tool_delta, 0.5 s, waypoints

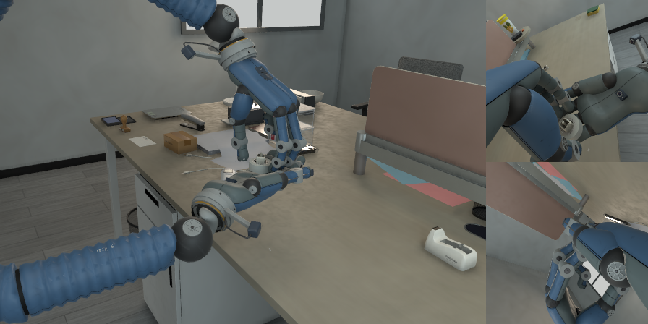R 76 272 902, 28 -83 47, 43 55 72, 45, tips 92 165 119, 46 229 155, 8 245 162, -31 231 155. L 47 355 928, -5 100 2, -85 -5 52, 64, tips 26 -30 198, 42 -119 200, 11 -120 199, -18 -64 106. Camera 625, 1 37 93, 100 -2 0

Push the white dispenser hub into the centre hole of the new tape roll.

R500500500500500500501t500500500i500500500m500500500r500501500 L505500455501504500499t500501500i500500500m500500500r500500500
